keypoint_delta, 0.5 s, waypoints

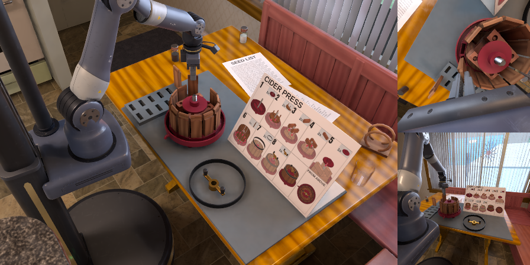R -26 910 1140, -1 100 -1, 4 -1 -100, 7. Base. Camera 1862, 0 73 68, 100 0 0

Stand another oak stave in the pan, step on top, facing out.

R502511495500499494501499507 B500500500
